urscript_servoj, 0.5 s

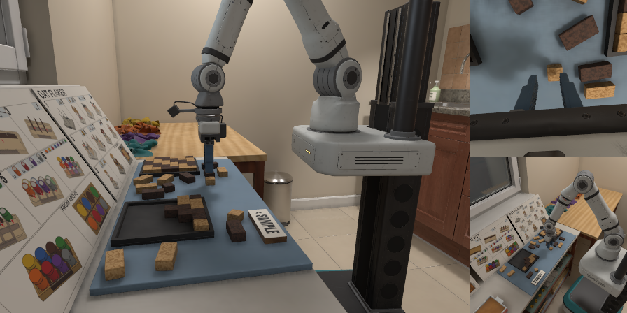R joints -23 32 125 1 22 16, 451 164 67, 0 1 -100, 11 -99 -1, 31. Torso joints 488. Camera 431 945 278, -6 -97 -23, -100 6 1
servoj([-0.3938, 0.5617, 2.1838, 0.0131, 0.3901, 0.2714])
rq_move(182)
set_torso([0.488])

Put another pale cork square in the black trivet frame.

servoj([-0.3762, 0.5878, 2.2033, 0.0038, 0.3469, 0.2620])
